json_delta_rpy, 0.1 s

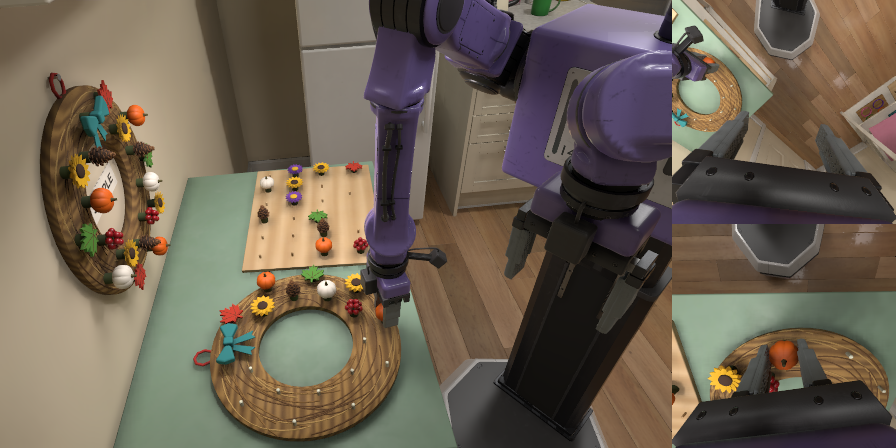R 350 -220 54, -1 -1 -100, 45 89 -1, 38. L 383 55 362, 0 0 -100, 0 100 0, 94. Base. Camera 769 146 738, -49 -59 -64, -74 67 -5

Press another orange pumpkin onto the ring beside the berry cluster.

{"right": {"position": {"x": 0.0, "y": 0.0, "z": -2.0}, "grip": 0.55}}
